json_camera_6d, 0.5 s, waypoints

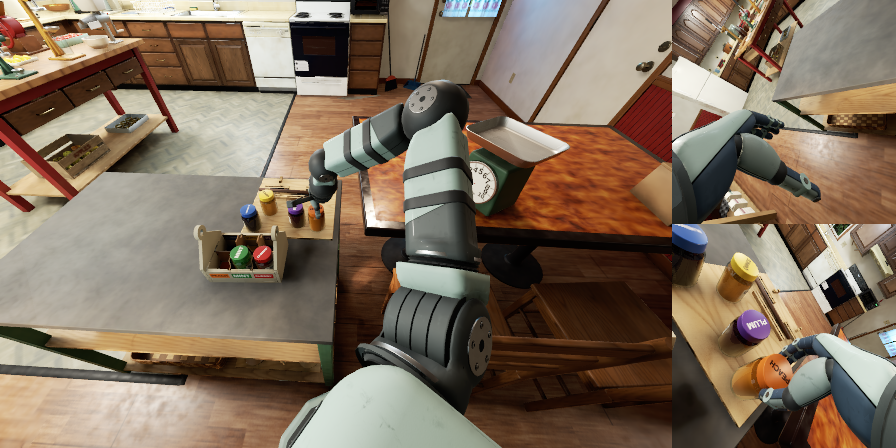R -62 -46 752, 0 67 74, -20 -72 66, 43, tips 13 12 104, 20 68 105, 6 67 105, -8 34 52. L -545 296 212, 0 67 74, 77 48 -43, 81, tips 13 10 103, 18 -89 104, 3 -89 105, -11 -90 102. Base. Head -50 48. Camera 640, 0 -67 -74
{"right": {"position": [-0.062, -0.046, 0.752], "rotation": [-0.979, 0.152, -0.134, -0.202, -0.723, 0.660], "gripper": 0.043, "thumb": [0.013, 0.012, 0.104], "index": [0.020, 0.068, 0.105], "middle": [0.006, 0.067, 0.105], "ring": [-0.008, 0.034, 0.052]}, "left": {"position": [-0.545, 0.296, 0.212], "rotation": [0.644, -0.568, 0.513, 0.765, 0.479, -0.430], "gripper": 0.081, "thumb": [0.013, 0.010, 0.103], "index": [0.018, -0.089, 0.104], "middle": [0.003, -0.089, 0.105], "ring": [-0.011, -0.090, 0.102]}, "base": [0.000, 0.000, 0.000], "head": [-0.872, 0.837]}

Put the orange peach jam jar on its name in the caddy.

{"right": {"position": [-0.086, -0.104, 0.664], "rotation": [-0.979, 0.152, -0.134, -0.203, -0.724, 0.659], "gripper": 0.028, "thumb": [0.015, 0.039, 0.099], "index": [0.019, 0.054, 0.103], "middle": [0.005, 0.054, 0.102], "ring": [-0.008, 0.034, 0.049]}, "left": {"position": [-0.545, 0.297, 0.212], "rotation": [0.644, -0.568, 0.513, 0.765, 0.479, -0.429], "gripper": 0.081, "thumb": [0.013, 0.010, 0.103], "index": [0.018, -0.089, 0.104], "middle": [0.003, -0.089, 0.105], "ring": [-0.011, -0.090, 0.102]}, "base": [0.000, 0.000, 0.000], "head": [-0.871, 0.837]}
